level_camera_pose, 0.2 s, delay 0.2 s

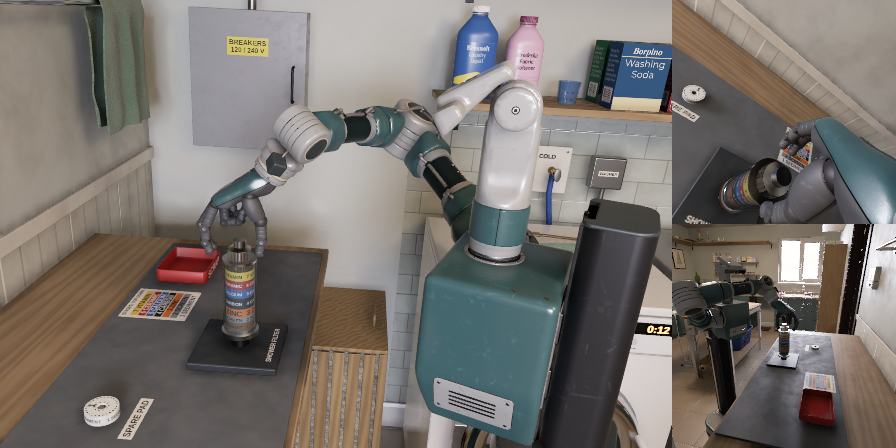R -150 378 894, 0 100 -1, -99 0 11, 66, tips 15 6 124, 24 87 125, 6 87 125, -10 41 65, -22 39 59. Base. Camera 580, 2 34 94, 100 -5 0
R462594473500600499401500511066t500500500i500500500m500500500r500500500l500500500 B500500500

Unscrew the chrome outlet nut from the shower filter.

R458594476500600499401500511058r500500501l500500501
